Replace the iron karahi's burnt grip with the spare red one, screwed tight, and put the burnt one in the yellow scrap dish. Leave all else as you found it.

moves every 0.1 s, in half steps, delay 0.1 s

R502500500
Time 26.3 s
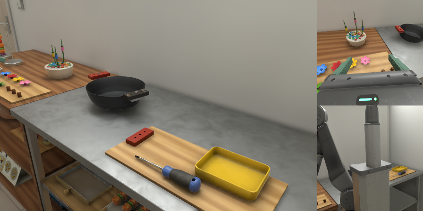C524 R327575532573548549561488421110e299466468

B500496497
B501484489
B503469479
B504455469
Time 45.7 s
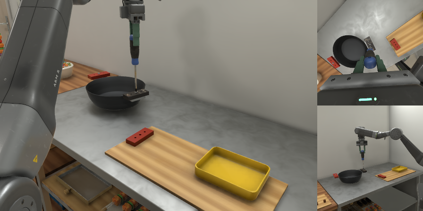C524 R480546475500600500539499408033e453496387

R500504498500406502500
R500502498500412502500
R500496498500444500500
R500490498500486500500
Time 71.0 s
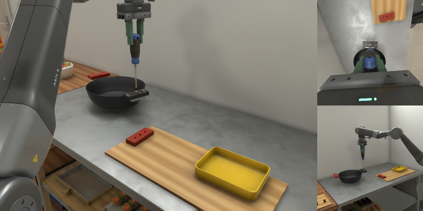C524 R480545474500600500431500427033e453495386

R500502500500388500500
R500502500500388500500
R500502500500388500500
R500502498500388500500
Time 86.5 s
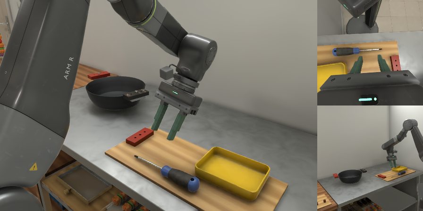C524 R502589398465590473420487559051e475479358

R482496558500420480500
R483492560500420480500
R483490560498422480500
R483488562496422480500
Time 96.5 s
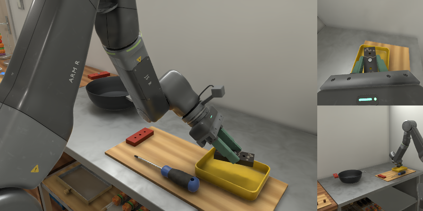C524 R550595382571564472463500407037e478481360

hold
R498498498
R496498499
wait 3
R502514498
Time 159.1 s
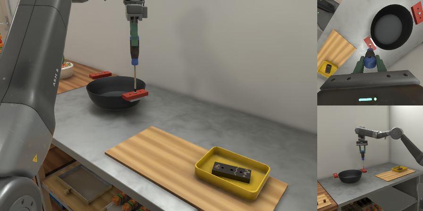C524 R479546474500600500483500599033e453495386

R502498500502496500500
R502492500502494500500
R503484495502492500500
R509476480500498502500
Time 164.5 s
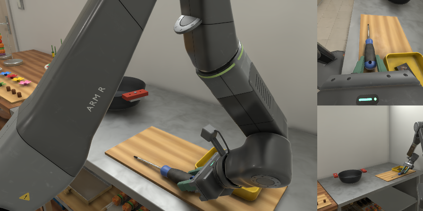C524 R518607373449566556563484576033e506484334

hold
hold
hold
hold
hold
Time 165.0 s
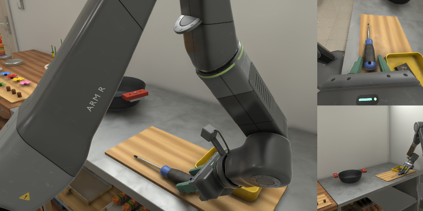C524 R518607373449566556563484576045e506484334

R498498498
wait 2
R500484498
R501468496
R504452491
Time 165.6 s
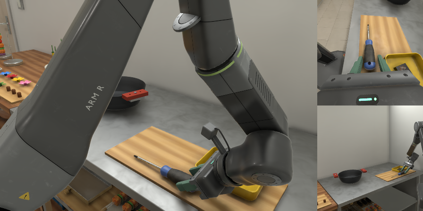C524 R518605373449566556563484576045e505484333

R506440489502500500525
R512430486
R513422483
R515418481
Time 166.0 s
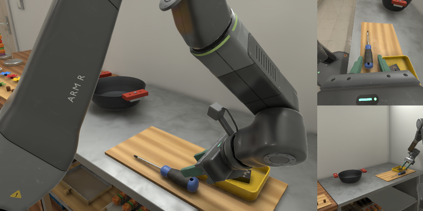C524 R520592370450566556563483576045e497478329

R514420479
R513430481
R510444486500500500500
R504468491
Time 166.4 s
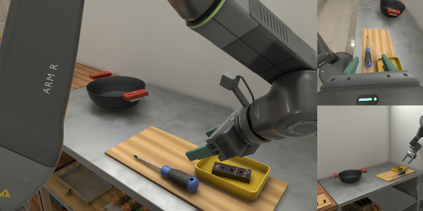C524 R523577366450566556563483576070e488472323

hold
hold
hold
hold
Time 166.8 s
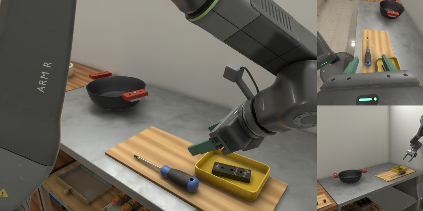C524 R524574366450566556563483576070e486470322

hold
hold
hold
hold
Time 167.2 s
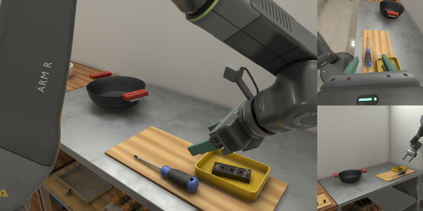C524 R524574366450566556563483576070e486470322

hold
hold
hold
hold
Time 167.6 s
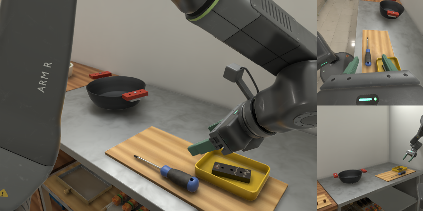C524 R524574366450566556563483576070e486470322

done
